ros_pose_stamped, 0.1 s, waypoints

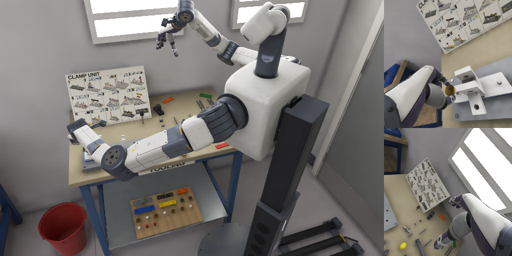R 592 -73 461, 0 0 -100, 100 0 0, 96, tips 15 -12 123, 21 106 124, 4 106 125, -13 107 122, -28 104 102. L 693 380 92, 0 -1 -100, -97 26 0, 13, tips 16 -28 124, 15 -66 125, 6 -45 63, -10 -43 56, -22 -42 51. Base. Camera -319 777 1015, 51 -58 -63, -74 -67 2
right_pose: {position: {x: 0.5921, y: -0.0732, z: 0.4614}, orientation: {x: 0.707, y: 0.707, z: 0.000, w: 0.000}}
right_gripper: {position: 0.0960}
right_thumb: {thumb_x: 0.0149, thumb_y: -0.0120, thumb_z: 0.1231}
right_index: {index_x: 0.0211, index_y: 0.1056, index_z: 0.1242}
right_middle: {middle_x: 0.0039, middle_y: 0.1063, middle_z: 0.1253}
right_ring: {ring_x: -0.0125, ring_y: 0.1067, ring_z: 0.1216}
right_little: {little_x: -0.0281, little_y: 0.1044, little_z: 0.1022}
left_pose: {position: {x: 0.6931, y: 0.3797, z: 0.0917}, orientation: {x: 0.609, y: -0.793, z: 0.003, w: 0.001}}
left_gripper: {position: 0.0127}
left_thumb: {thumb_x: 0.0158, thumb_y: -0.0276, thumb_z: 0.1244}
left_index: {index_x: 0.0152, index_y: -0.0658, index_z: 0.1254}
left_middle: {middle_x: 0.0065, middle_y: -0.0448, middle_z: 0.0629}
left_ring: {ring_x: -0.0104, ring_y: -0.0430, ring_z: 0.0562}
left_little: {little_x: -0.0219, little_y: -0.0415, little_z: 0.0513}
base: {forward: 0.0000, left: 0.0000, turn_left: 0.000}

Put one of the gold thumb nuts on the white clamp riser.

right_pose: {position: {x: 0.5919, y: -0.0734, z: 0.4617}, orientation: {x: 0.707, y: 0.707, z: 0.000, w: 0.000}}
left_pose: {position: {x: 0.6931, y: 0.3794, z: 0.0735}, orientation: {x: 0.610, y: -0.793, z: 0.004, w: -0.001}}
left_gripper: {position: 0.0000}
left_thumb: {thumb_x: 0.0168, thumb_y: -0.0395, thumb_z: 0.1215}
left_index: {index_x: 0.0171, index_y: -0.0539, index_z: 0.1224}
left_ring: {ring_x: -0.0107, ring_y: -0.0425, ring_z: 0.0556}
left_little: {little_x: -0.0212, little_y: -0.0406, little_z: 0.0521}
base: {forward: 0.0001, left: 0.0002, turn_left: 0.000}
